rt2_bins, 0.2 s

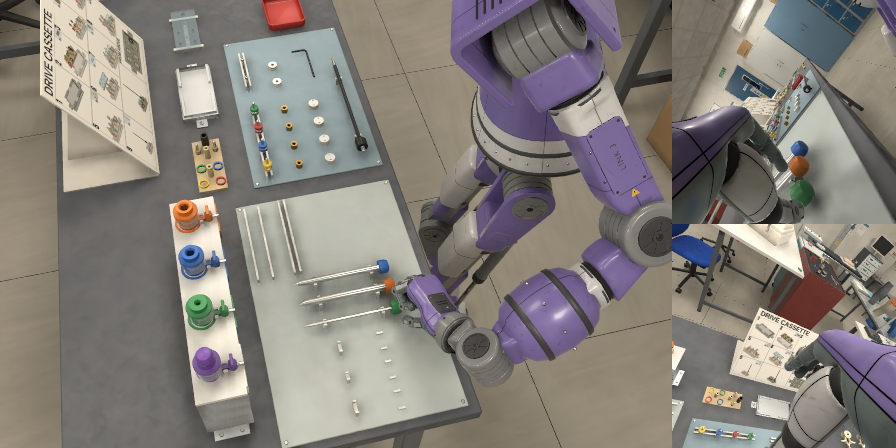R 355 3 480, 0 0 -100, 100 0 0, 96, tips 15 -12 123, 21 106 124, 4 106 125, -13 107 122. L 135 343 49, 49 -24 -84, -31 85 -42, 20, tips 15 -22 125, 15 -71 125, 6 -43 74, -10 -40 66. Base. Camera 191 944 1141, 6 -57 -82, -99 -11 0

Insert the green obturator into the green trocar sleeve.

0 128 128 128 128 128 128 0 128 128 128 128 128 128 128 128 128 128 128 128 133 126 120 128 128 128 202 128 128 128 128 128 128 128 128 128 128 128 128 128 128 128
